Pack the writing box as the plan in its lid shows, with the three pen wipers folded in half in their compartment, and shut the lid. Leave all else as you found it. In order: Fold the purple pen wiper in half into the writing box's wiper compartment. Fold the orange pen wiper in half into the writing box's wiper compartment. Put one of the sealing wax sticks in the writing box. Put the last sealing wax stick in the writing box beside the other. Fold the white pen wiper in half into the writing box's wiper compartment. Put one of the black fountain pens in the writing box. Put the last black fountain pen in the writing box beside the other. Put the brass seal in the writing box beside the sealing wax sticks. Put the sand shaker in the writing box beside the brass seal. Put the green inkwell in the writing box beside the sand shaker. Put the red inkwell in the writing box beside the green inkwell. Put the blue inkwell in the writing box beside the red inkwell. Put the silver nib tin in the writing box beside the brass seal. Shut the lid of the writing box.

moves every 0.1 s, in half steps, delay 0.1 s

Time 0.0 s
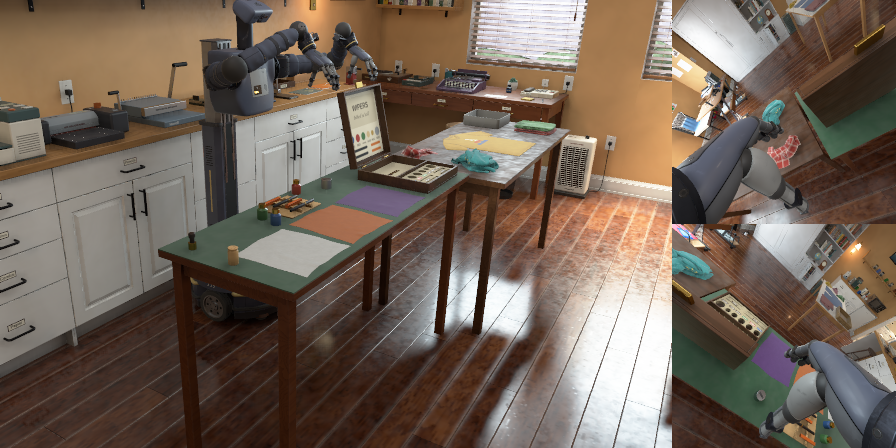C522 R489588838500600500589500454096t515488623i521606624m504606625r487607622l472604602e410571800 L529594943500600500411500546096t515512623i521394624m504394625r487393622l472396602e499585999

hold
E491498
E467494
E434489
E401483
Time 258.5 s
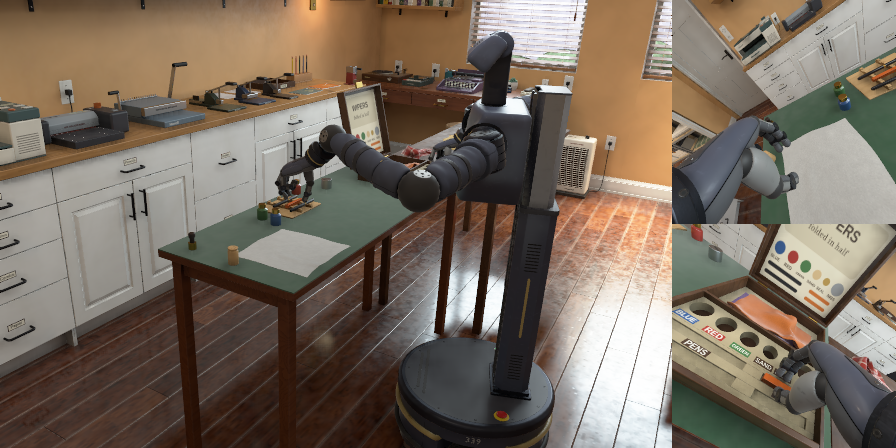C522 R609671850487599492413492548015t514534624i523563625m506564625r490543556l478542551e691593794 L475637649495599511593509463039t514480624i524426625m506426625r490460566l479461560e550606572

Rt500492501
Rt500492502
hold
Rt500493502
R504504499
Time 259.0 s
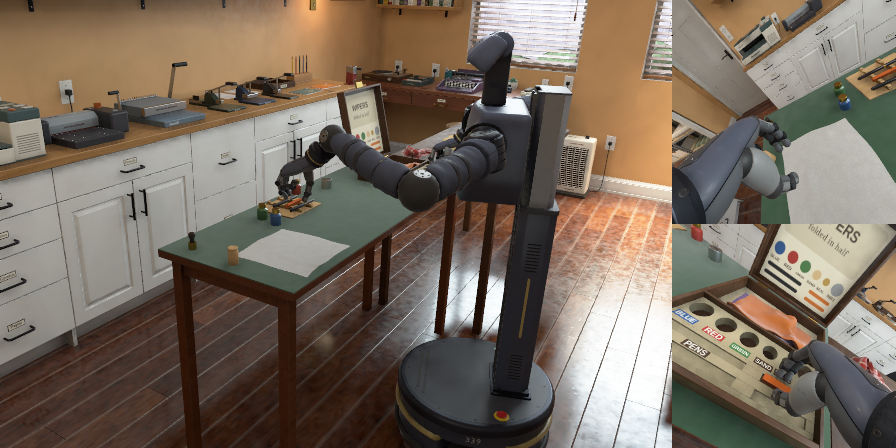C522 R609671850487599493413492548017t514531624i523562625m506564625r490543556l478542551e691593794 L475637649495599512593509463039t514480624i524426625m506426625r490460566l479461560e550606572

R504502497t500491501i500501500r500499502l500499501
R504496497i501501500r500498504l501498505
R504490499t500492501i501503500m500501500r500499503l500499503
R502482500500498502500t501500500r500499506l501499505
R498476498500496500500t501501499i500505500m500505500l501499504
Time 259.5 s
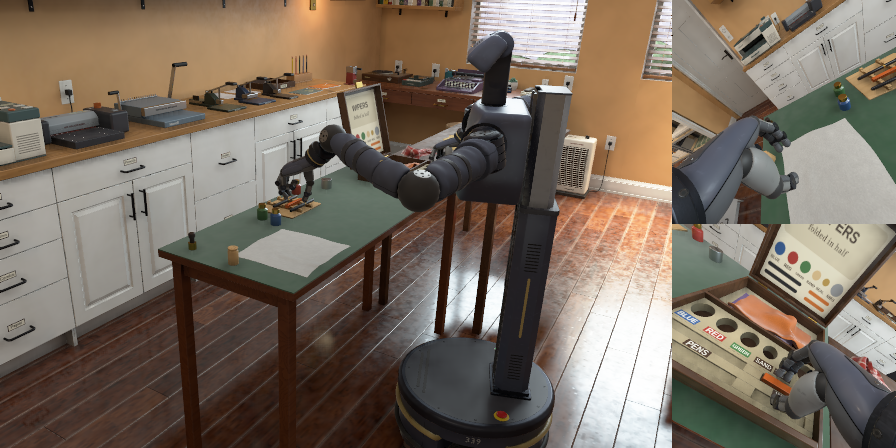C522 R610669849487599492413492548027t514522625i524564625m506564625r490541560l478541554e691592793 L476637649495599511593509463039t514480624i524426625m506426625r490460566l479461560e550606572

R489472496502494498500i500505500r500499505
R482470493503490495500m500504500r500500502l500500502 L500500498
R478470494505486495500t500496500i500506500m500506500r500500502l500500501
R478472492505486495500i500504500m500504500r500500501
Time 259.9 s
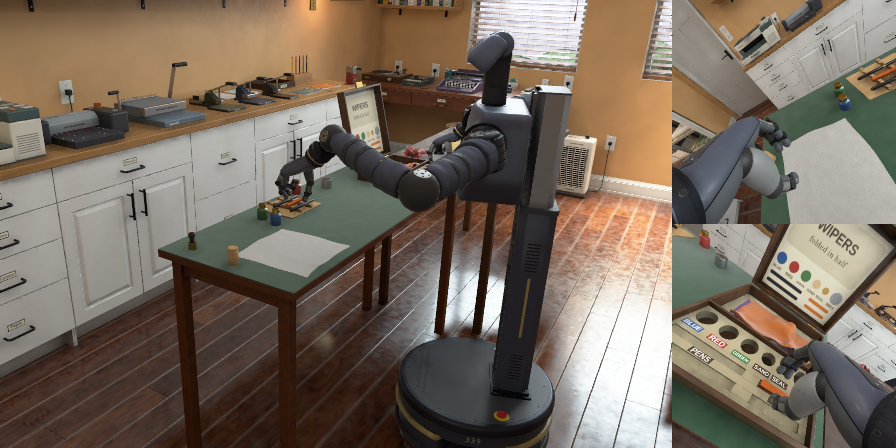C522 R607663848489599493410493543031t515524624i524569625m506570625r490540565l479539559e690589794 L475637649495599511593509463039t514480624i524426625m506426625r490460566l479461560e550606572

R480480494504490497500t500495500i500505500m500505500
R487488497502494498500
R496494499 L500500502
hold
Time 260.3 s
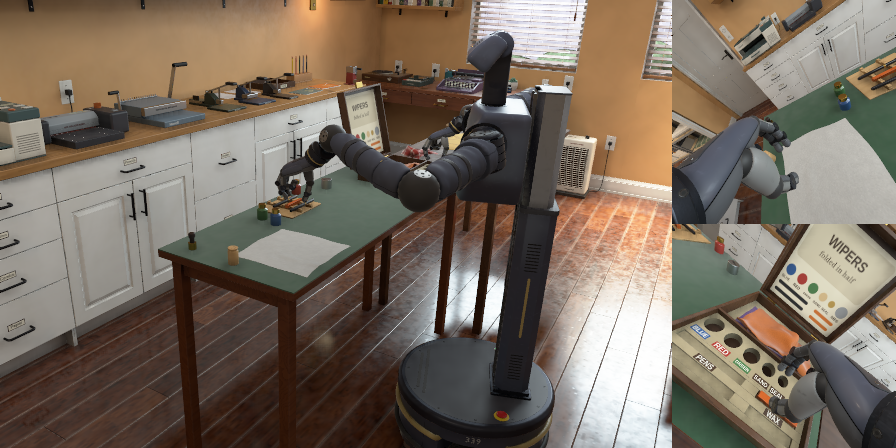C522 R604660847492600495407495537041t515519624i524575625m506575625r490540566l479539559e689587796 L475637649495599511593509463039t514480624i524426625m506426625r490460566l479461560e550606572

R502498500500500500500
hold
R500500500t500499500i500501500
R493500495500496500500
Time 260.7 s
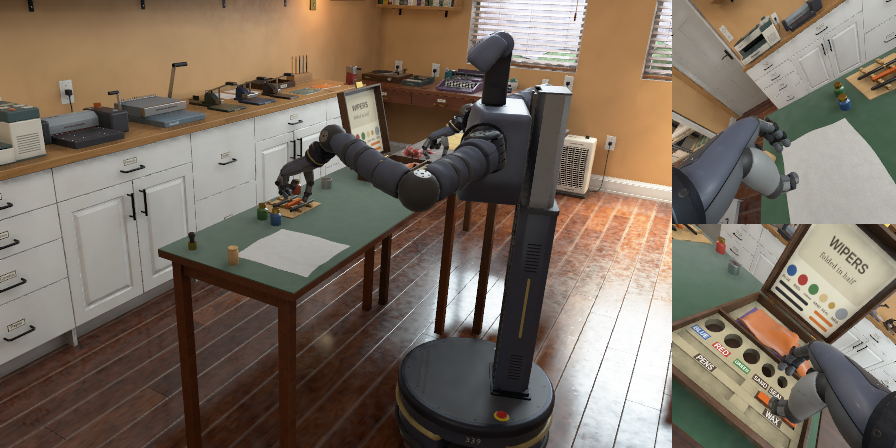C522 R604659847492600495407495537042t515518624i524575625m506576625r490540566l479539559e689587796 L476637649495599511593509463039t514480624i524426625m506426625r490460566l479461560e550606572

R481498490502494500500t500498500i500502500m500502500
R465494481502488498500t500498500
R451492471502484498500t500496500i500504500m500504500
R437490464504480497500
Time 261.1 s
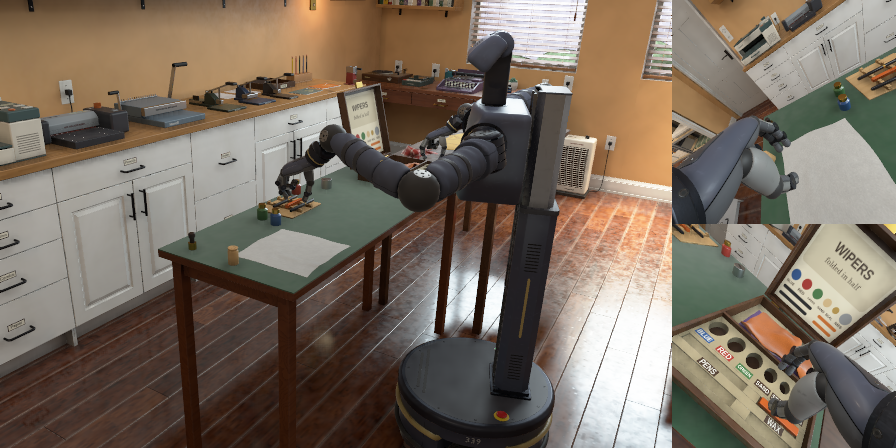C522 R599659844494600495405495530046t515516624i524577625m506577625r490540566l479539559e686586799 L476637649495599511593509463039t514480624i524426625m506426625r490460566l479461560e550606572

R430490457504478497500t500497500i500503500m500503500
R427490454503476495500t500497500i500503500m500503500
R427490454504476497500t500496500i500503500m500503500
R427492454502476498500t500496500i500504500m500504500
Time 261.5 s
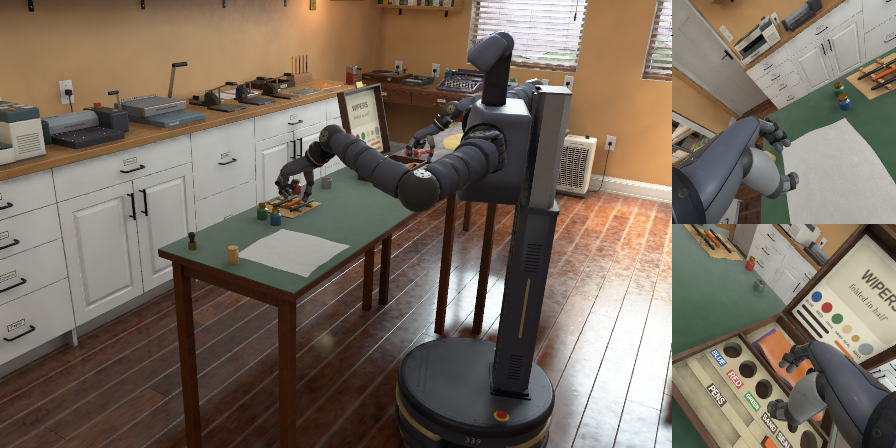C522 R585656835497600497401498514054t515512624i524582625m506582625r490540566l479539559e678584807 L476637649495599511593509463039t514480624i524426625m506426625r490460566l479461560e550606572

R429492455502476498500t500497500
R429492453504476497500t500496500i500503500m500504500
R429494453504478499500i500503500m500503500
R429494453502478500500t500496500i500504500m500504500
